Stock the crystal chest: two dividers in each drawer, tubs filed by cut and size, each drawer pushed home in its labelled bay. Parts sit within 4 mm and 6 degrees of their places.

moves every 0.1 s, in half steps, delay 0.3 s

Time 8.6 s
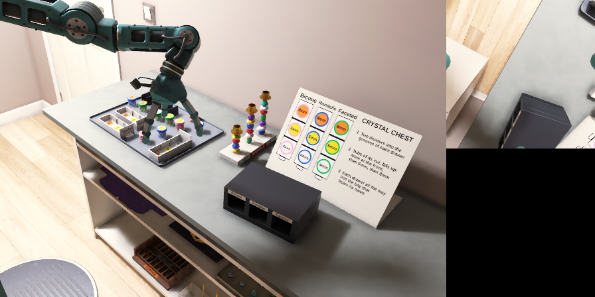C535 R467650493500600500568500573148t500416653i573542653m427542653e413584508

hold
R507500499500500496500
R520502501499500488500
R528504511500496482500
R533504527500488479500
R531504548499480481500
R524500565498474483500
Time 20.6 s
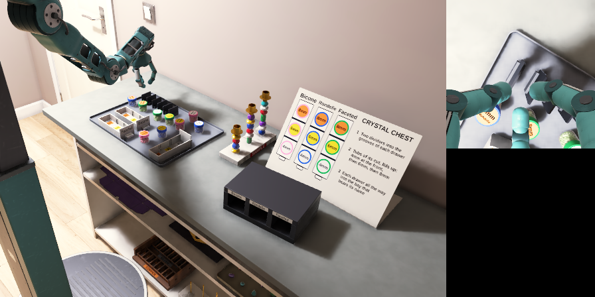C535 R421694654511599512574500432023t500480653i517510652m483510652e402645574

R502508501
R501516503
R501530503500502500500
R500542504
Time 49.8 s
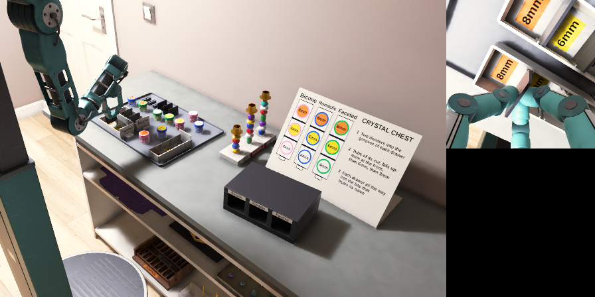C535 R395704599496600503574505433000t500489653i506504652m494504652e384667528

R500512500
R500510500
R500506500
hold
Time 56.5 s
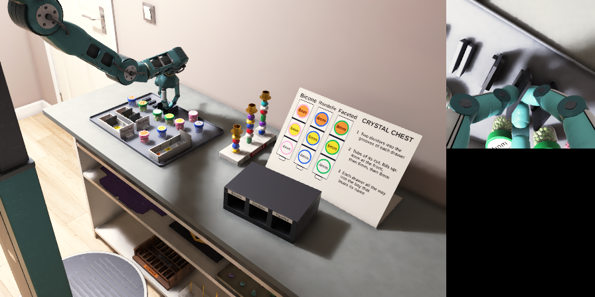C535 R448708631500600500573500432004t500490653i508505653m491505652e419642568

R500444500i488492492m510493493
R501440482500510500500i488492492m510493493
R503452452500528500500i489492492m510493493
R505472423499546502500i489491493m510493494
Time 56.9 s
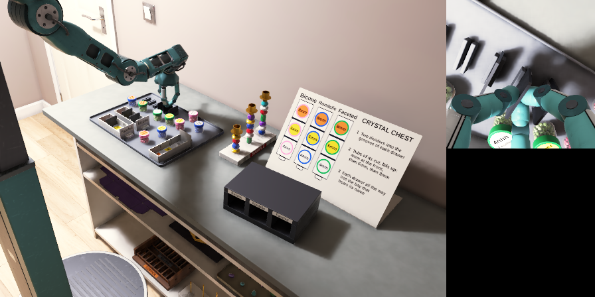C535 R447705631500600500573500432002t500490653i507504652m492504651e419642568

R506486405499556502500i489491493m510493494
R507496399498560499500i490491493m510493494
R505500398498560499500i490491493m510492494
R506500401499560502500i490491493m510492494
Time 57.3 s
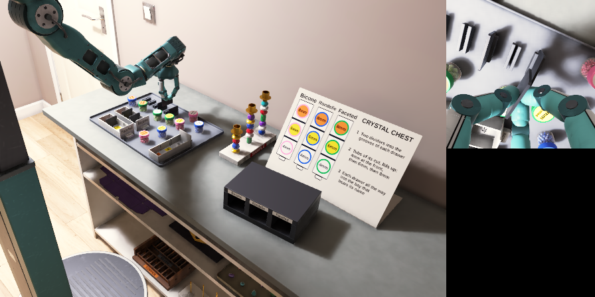C535 R448695620500600500556501417002t500490653i507504652m493504651e413653555

R506500401499560502500i490491492m509492493
R506500401498560499500i490490493m509492493
R506500401498560499500i490490493m509492493
R506500401498560499500i491490493m509491494
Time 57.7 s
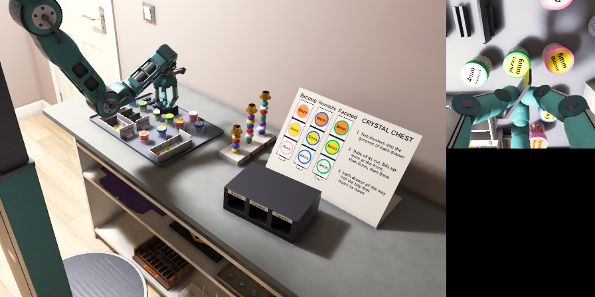C535 R449694601500600501521501402002t500490653i507504652m493504652e406660543

R506500401497558501500i491490493m509491494
R506500401497558501500i491490493m509491494
R507500404498558499500i491490493m509491494
R505506414498552499500i491490493m509491493
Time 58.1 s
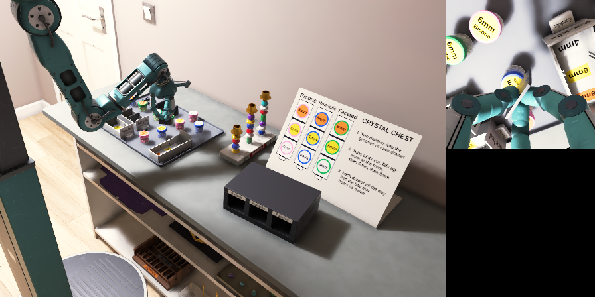C535 R450694578500600501472501404002t500490653i507504652m493504651e394666529

R503516431498540499500i491489493m509491493
R503524456498526499500i492489493m508491493
R501526480i492489493m508491493
R502520496i492489493m508491493
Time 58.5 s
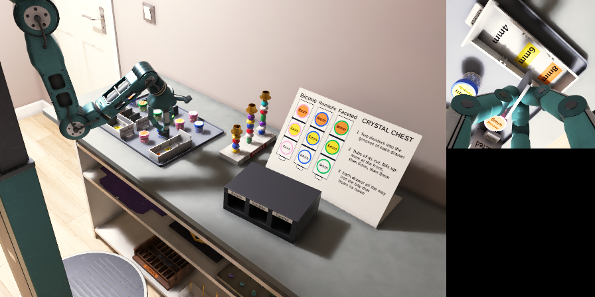C535 R451694561500600501440501420002t500490653i507504652m493504652e387667524

R500510500497500501500i492489493m508491494
Ri492489493m508491494
Ri492489493m508491494
Ri493489493m508491494
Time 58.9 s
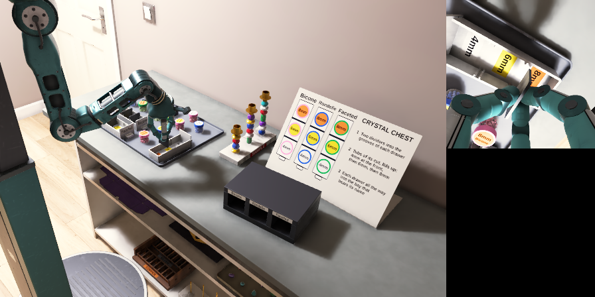C535 R452699555500600500431500427002t500490653i507504652m493504651e383668522

R500504500504500497500i493489493m508491494
R500508500508500493500i493489493m507491494
R499510497509500491500i493489494m507491494
R498510499506500494500i493489494m507491494
